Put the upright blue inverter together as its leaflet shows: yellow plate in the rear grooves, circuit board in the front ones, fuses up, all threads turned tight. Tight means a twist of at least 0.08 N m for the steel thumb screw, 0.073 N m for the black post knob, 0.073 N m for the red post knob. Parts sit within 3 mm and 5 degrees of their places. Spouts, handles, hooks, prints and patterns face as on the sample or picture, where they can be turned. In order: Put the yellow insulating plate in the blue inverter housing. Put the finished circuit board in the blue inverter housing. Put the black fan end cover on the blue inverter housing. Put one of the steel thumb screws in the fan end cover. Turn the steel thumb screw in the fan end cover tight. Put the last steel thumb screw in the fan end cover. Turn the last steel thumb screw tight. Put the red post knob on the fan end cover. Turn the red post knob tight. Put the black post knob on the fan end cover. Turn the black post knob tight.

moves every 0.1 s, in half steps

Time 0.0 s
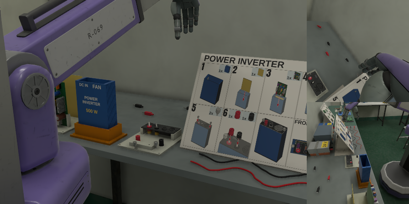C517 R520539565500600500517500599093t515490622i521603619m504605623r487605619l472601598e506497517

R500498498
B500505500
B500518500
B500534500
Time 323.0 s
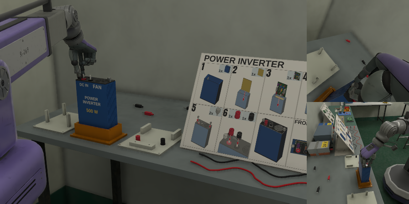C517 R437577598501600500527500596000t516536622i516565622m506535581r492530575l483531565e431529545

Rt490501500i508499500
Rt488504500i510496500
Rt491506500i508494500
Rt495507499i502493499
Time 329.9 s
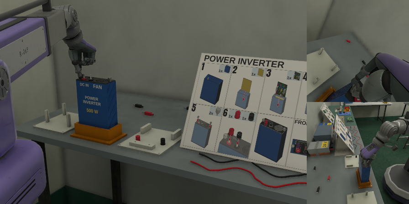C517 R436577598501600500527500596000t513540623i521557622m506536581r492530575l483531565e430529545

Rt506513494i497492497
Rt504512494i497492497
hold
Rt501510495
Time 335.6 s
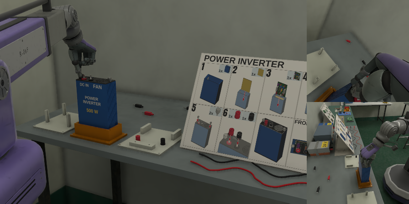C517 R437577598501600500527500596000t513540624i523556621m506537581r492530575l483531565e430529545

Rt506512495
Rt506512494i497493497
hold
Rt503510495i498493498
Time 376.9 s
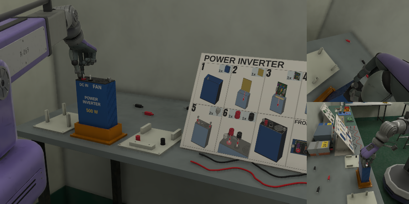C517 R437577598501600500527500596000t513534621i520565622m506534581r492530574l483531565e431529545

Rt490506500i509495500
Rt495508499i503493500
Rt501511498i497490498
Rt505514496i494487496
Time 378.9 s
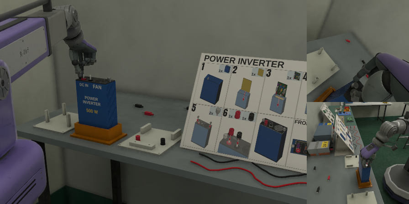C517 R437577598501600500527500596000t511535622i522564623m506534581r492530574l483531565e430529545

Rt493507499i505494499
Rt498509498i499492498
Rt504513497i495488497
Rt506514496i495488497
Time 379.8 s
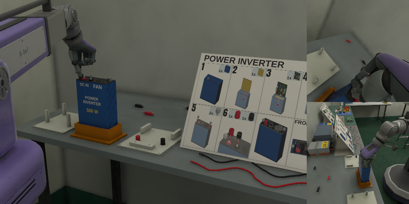C517 R437577598501600500527500596000t514539622i521555621m506535580r492530574l483531565e430529545

Rt507513494
hold
Rt502510495i499494498
hold
Rt499494501i498509502
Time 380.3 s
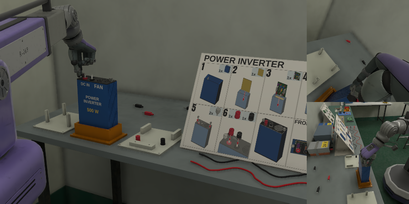C517 R437577598501600500527500596000t518542620i517554620m506534580r492530574l483531565e430529545

Rt498491501i498512502
Ri499512502
Rt494496500i504505500
Rt490501500i509499500
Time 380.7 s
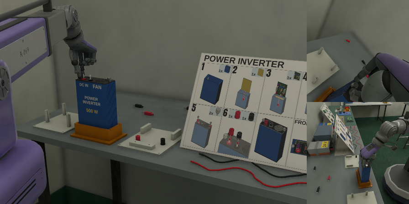C517 R437577598501600500527500596001t513534621i519565623m506534581r492530574l483531565e431529545

Rt488505500i510495499
Rt491506500i507494500
Rt496508499i502493499
Rt503511498i496490498
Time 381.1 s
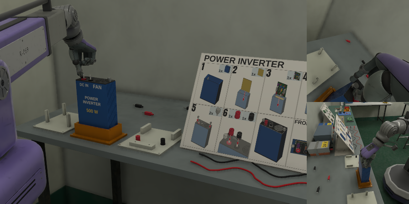C517 R437577598501600500527500596000t507539622i527558622m506535581r492530574l483531565e430529545

Rt507514496i494487496
Rt509510498i496493498
Rt508510497
Rt508511496i498494498
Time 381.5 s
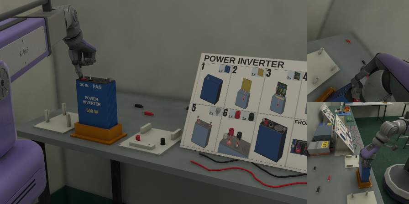C517 R437577598501600500527500596000t511539623i523555621m506535581r492530574l483531565e430529545

Rt507512495i497493498
Rt507512494
Rt508513494i497492497
Ri497492497
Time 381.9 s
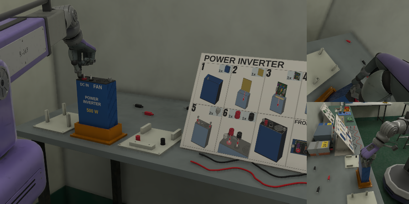C517 R436577598501600500526500596000t516540621i520555621m506535580r492530574l483531565e430529545

hold
Rt502510495
Rt498495501i498508502
Rt498492501i498511502
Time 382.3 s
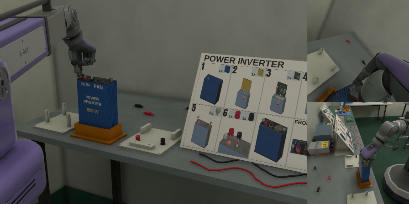C517 R437577598501600500527500596000t518541621i517557621m506534581r492530574l483531565e430529545

Rt498491501i498511501
Rt495495500i501505500
Rt492499500i507500500
Rt488504500i510497499
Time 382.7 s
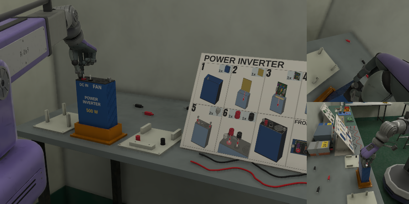C517 R437577598501600500527500596000t512534621i521565622m506534581r492530574l483531565e431529545

Rt490506500i510495500
Rt493507499i504494499
Rt500509498i498491498
Rt505513497i494488497
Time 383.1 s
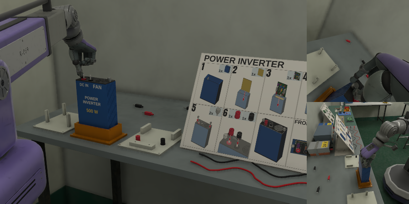C517 R437577598501600500527500596000t508539622i525556621m506535581r492530574l483531565e430529545

Rt509511498
Ri497494498
Rt508511496
Ri498494498
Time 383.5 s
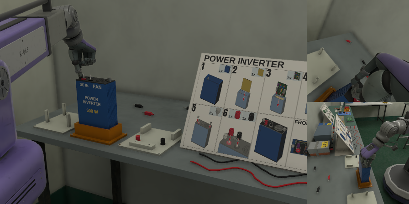C517 R437577598501600500527500596000t512539623i523555621m506535581r492530574l483531565e430529545

Rt507512495i497493498
Rt507512494i496492497
Rt507513494
Rt505512494
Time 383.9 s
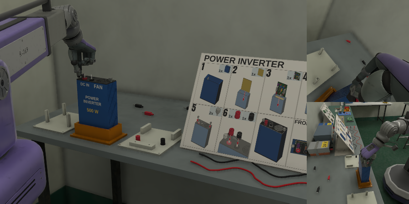C517 R436577598501600500526500596000t518542621i519554621m506534580r492530574l483531565e430529545

Ri499493498
Rt498496501i497507502
Rt498493501i498509502
Rt498491501i498511502
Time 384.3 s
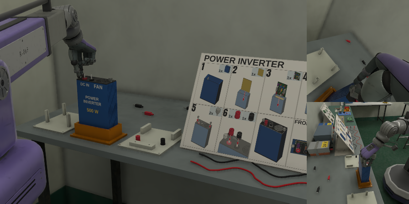C517 R437577598501600500527500596000t517538621i516562622m506534581r492530574l483531565e430529545

Rt497494500i500507500
Rt493498500i505502500
Rt490502500i510498500
Rt489505500i511495499
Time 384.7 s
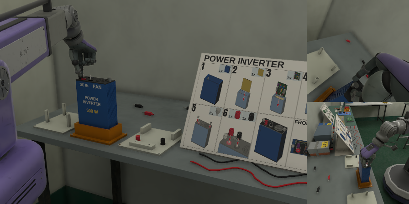C517 R437577598501600500527500596000t511535622i523564623m506534581r492530574l483531565e431529545

Rt492507499i506494499
Rt497509499i500492499
Rt503512497i495489497
Rt507514496i494488496
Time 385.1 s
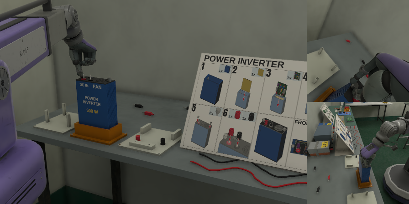C517 R437577598501600500527500596000t509539622i524555621m506536581r492530574l483531565e430529545

Rt508510497i496493498
Rt508510497
Rt508511496i498494498
Rt507511495i497493497
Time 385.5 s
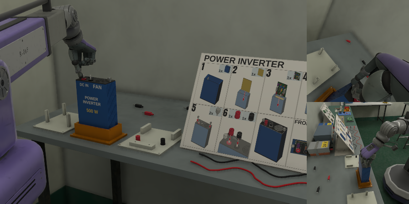C517 R437577598501600500527500596000t511539622i522556621m506535580r492530574l483531565e430529545

Rt507512494
Rt507513494i497492497
Rt506512494
hold
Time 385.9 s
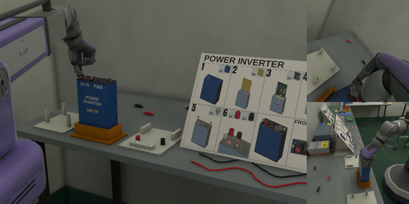C517 R436577598501600500527500596000t519543620i518555621m506534581r492530574l483531565e430529545

Ri499493498
Rt498494501i498508501
Rt498491501i498511501
Rt498491501i499511501
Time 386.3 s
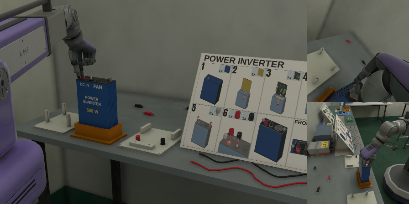C517 R437577598501600500527500596000t517537621i516563622m506534581r492530574l483531565e430529545

Rt494495501i502505500
Rt490500501i507500500
Rt488505500i510496500
Rt490506500i509495500
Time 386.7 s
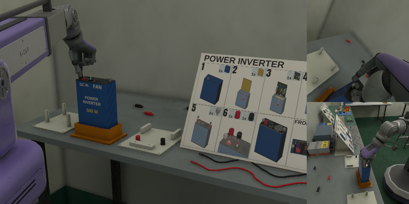C517 R437577598501600500527500596000t510536622i525563622m506534581r492530574l483531565e430529545

Rt495508499i503493499
Rt501511498i497490498
Rt505514496i494487497
Rt507511497i496492498
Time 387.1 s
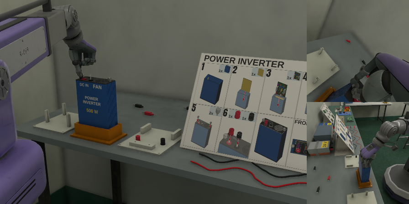C517 R437577598501600500527500596000t510539623i523554621m506535581r492530574l483531565e430529545

hold
Rt507511496i498495498
Rt506512495i497494498
Rt507512495
Rt507513494i497493498
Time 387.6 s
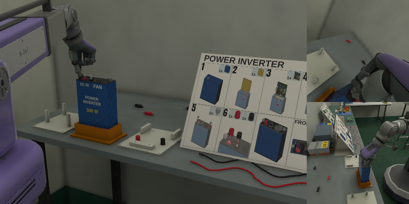C517 R437577598501600500527500596000t514539622i521554621m506535580r492530574l483531565e430529545

Rt505512494
Ri498493498
Rt502510495
Rt498496501i497508502
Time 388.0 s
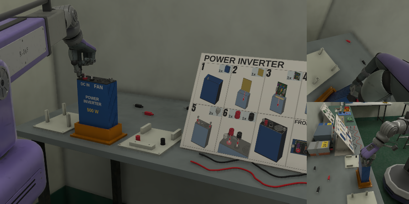C517 R437577598501600500527500596000t518542621i518553620m506534580r492530574l483531565e430529545

Rt498493501i498511502
Rt498492500i498512501
Rt496494500i501507500
Rt493499500i506501500
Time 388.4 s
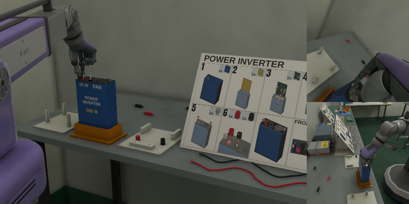C517 R437577598501600500527500596000t516535621i516565622m506534581r492530574l483531565e431529545

Rt489503500i510497500
Rt489506500i510495500
Rt493507500i505494500
Rt498509498i499492499
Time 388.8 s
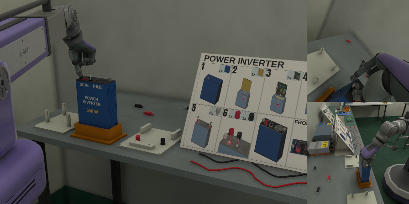C517 R437577598501600500527500596000t509538622i527561622m506535581r492530574l483531565e430529545

Rt504513497i495488497
Rt506514495i495488496
Rt507510497i497494498
Ri497495498
Rt507511496i497494498
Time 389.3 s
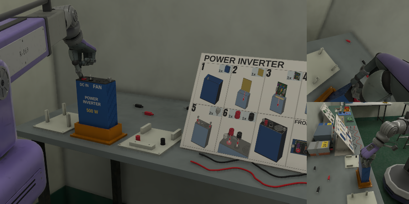C517 R437577598501600500527500596000t512539623i523555621m506535580r492530574l483531565e430529545

Rt507511495i497493498
Rt507512494i497493497
Ri497492497
hold
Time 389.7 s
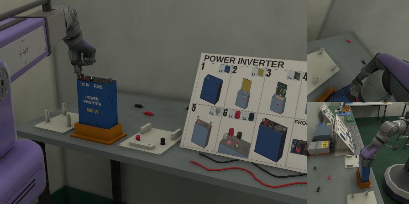C517 R437577598501600500527500596000t518543621i519554621m506534580r492530574l483531565e430529545

hold
Rt502509496i500494498
Rt498494501i497509502
Rt498491501i497512502
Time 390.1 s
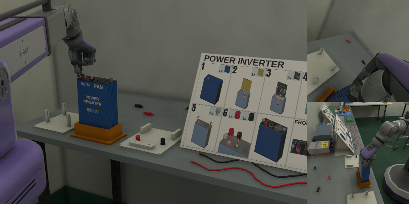C517 R437577598501600500527500596000t518541621i517558621m506534580r492530574l483531565e430529545

Rt497491501i498511501
Rt494496500i504504500
Rt490501500i509499500
Rt489505500i511496500
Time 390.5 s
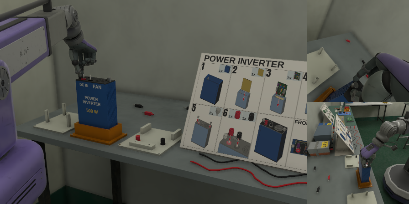C517 R437577598501600500527500596000t511535622i522564622m506534581r492530574l483531565e431529545

Rt491506500i507494500
Rt496508499i501493499
Rt502511497i496489497
Rt505514496i494488496
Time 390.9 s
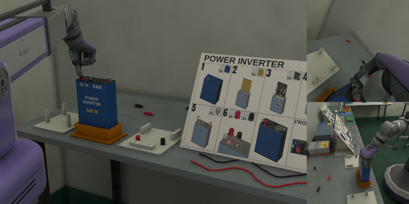C517 R437577598501600500527500596000t510539622i524555621m506535581r492530574l483531565e430529545

Rt507511497i496493498
hold
Rt506511496i498494498
Rt506511495
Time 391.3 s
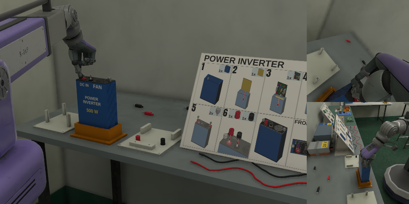C517 R437577598501600500527500596000t512539623i522555621m506535580r492530574l483531565e430529545

Rt507512494i497493497
hold
Rt505512494i497492497
hold
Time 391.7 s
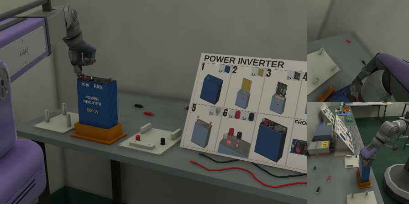C517 R437577598501600500527500596000t518543620i518554620m506534580r492530574l483531565e430529545

hold
Rt498495501i498508502
Rt498492501i498511502
Rt498491501i498511501
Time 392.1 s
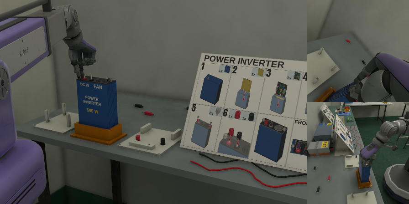C517 R437577598501600500527500596000t517537621i516563622m506534581r492530574l483531565e430529545

Rt496495500i502505500
Rt491499500i507500500
Rt488504500i510497499
Rt489506500i509495500
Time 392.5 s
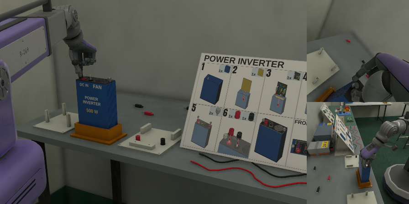C517 R437577598501600500527500596000t510536622i524563622m506534581r492530574l483531565e430529545

Rt494507499i504494499
Rt500509498i498491498
Rt507513497i495488497
Rt510511498i496492498
